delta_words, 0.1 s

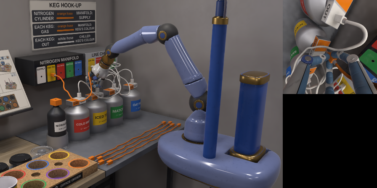R -255 436 1802, -46 80 39, -61 -61 51, 9, tips 0 -9 143, 14 4 145, -13 5 145. Base. Camera 702, 1 26 97, 100 -2 0

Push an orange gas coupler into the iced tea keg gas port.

R down 6 near 2 tipnear 1 close 9t500508495i482493489m518492490 B500500500
